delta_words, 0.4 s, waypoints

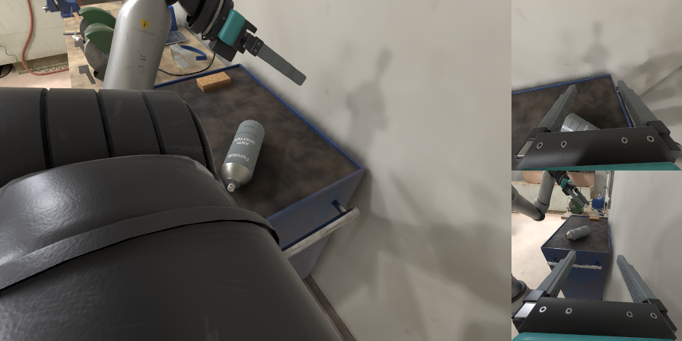R 362 194 79, -53 30 80, 84 4 54, 80. L 55 192 410, 77 61 19, 33 -12 -94, 80. Camera 441, 0 75 66, 100 0 0

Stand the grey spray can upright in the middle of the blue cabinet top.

R right 0 L left 23 down 30 near 9 tipnear 8 ccw 9 tipleft 13
